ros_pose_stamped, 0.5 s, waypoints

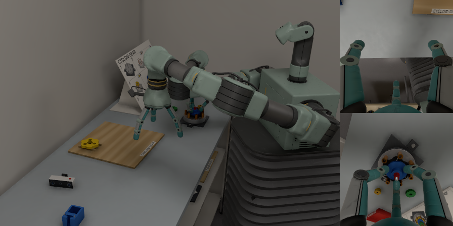R 278 -437 64, 0 0 -100, 93 -38 0, 37, tips 0 -27 146, 23 13 147, -23 13 147. L 540 73 231, 0 0 -100, 0 -100 0, 142, tips 0 82 147, 71 -41 147, -71 -41 147. Base. Camera 721 1244 842, -17 -89 -42, -98 17 3
right_pose: {position: {x: 0.2783, y: -0.4370, z: 0.0640}, orientation: {x: -0.830, y: -0.557, z: 0.000, w: 0.002}}
right_gripper: {position: 0.0373}
right_thumb: {thumb_x: 0.0000, thumb_y: -0.0269, thumb_z: 0.1463}
right_index: {index_x: 0.0229, index_y: 0.0131, index_z: 0.1467}
right_middle: {middle_x: -0.0231, middle_y: 0.0133, middle_z: 0.1465}
left_pose: {position: {x: 0.5401, y: 0.0734, z: 0.2306}, orientation: {x: -1.000, y: 0.000, z: 0.001, w: 0.001}}
left_gripper: {position: 0.1421}
left_thumb: {thumb_x: 0.0000, thumb_y: 0.0820, thumb_z: 0.1466}
left_index: {index_x: 0.0711, index_y: -0.0410, index_z: 0.1465}
left_middle: {middle_x: -0.0711, middle_y: -0.0410, middle_z: 0.1465}
base: {forward: 0.0000, left: 0.0000, turn_left: 0.000}

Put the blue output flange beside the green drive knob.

right_pose: {position: {x: 0.2782, y: -0.4367, z: 0.0606}, orientation: {x: -0.830, y: -0.558, z: 0.000, w: 0.001}}
right_gripper: {position: 0.0301}
right_thumb: {thumb_x: 0.0000, thumb_y: -0.0234, thumb_z: 0.1463}
right_index: {index_x: 0.0184, index_y: 0.0106, index_z: 0.1467}
right_middle: {middle_x: -0.0196, middle_y: 0.0113, middle_z: 0.1465}
left_pose: {position: {x: 0.5401, y: 0.0736, z: 0.2307}, orientation: {x: -1.000, y: 0.000, z: 0.000, w: 0.000}}
